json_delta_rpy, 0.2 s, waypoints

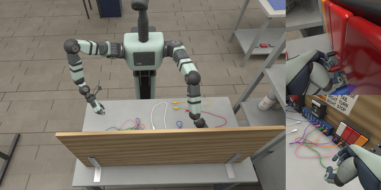R 404 -287 146, -11 41 -91, 97 26 0, 10, tips 14 24 91, 14 55 92, 5 37 62, -8 34 55. L 647 418 43, 65 -8 -76, 12 -97 21, 8, tips 14 -25 91, 15 -55 92, 5 -37 61, -8 -34 54. Base. Camera 1077 0 1247, -59 -1 -81, 2 100 -3

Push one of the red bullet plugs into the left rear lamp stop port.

{"right": {"position": {"x": -0.4, "y": 0.1, "z": 0.4}, "grip": 0.13, "thumb": {"thumb_x": 0.1, "thumb_y": 0.0, "thumb_z": 0.0}, "index": {"index_x": -0.1, "index_y": -0.2, "index_z": 0.0}, "middle": {"middle_x": 0.0, "middle_y": -0.2, "middle_z": -0.1}, "ring": {"ring_x": 0.0, "ring_y": 0.2, "ring_z": -0.6}}, "left": {"position": {"x": -30.7, "y": -3.1, "z": 24.1}, "rotation": {"roll": 0.3, "pitch": 0.5, "yaw": -6.0}, "grip": 0.14, "thumb": {"thumb_x": 1.1, "thumb_y": 2.3, "thumb_z": 0.5}, "index": {"index_x": 0.1, "index_y": -0.6, "index_z": 0.0}, "middle": {"middle_x": -0.7, "middle_y": -0.5, "middle_z": 1.7}, "ring": {"ring_x": 0.0, "ring_y": -0.1, "ring_z": 3.5}}, "base": {"forward": -0.1, "left": 0.0, "turn_left": 0.0}}
